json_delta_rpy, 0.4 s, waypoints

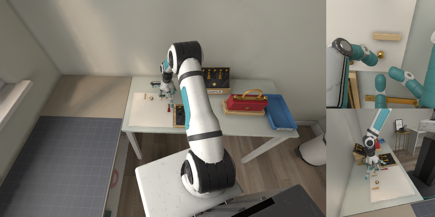R 665 -103 47, 0 0 -100, 29 -96 0, 26, tips 0 -21 133, 113 -37 129, 12 17 133, -13 17 132, -110 -36 132. Camera 10 162 924, 52 -19 -83, -34 -94 0

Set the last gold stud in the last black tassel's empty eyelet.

{"arm": {"position": {"x": -0.1, "y": -0.9, "z": -41.3}, "grip": 0.17, "thumb": {"thumb_x": 0.0, "thumb_y": 0.1, "thumb_z": 0.0}, "index": {"index_x": 0.4, "index_y": -0.2, "index_z": -0.3}, "middle": {"middle_x": 0.6, "middle_y": 0.1, "middle_z": 0.1}, "ring": {"ring_x": -0.1, "ring_y": 0.1, "ring_z": 0.0}, "little": {"little_x": -2.8, "little_y": -1.0, "little_z": -2.9}}}
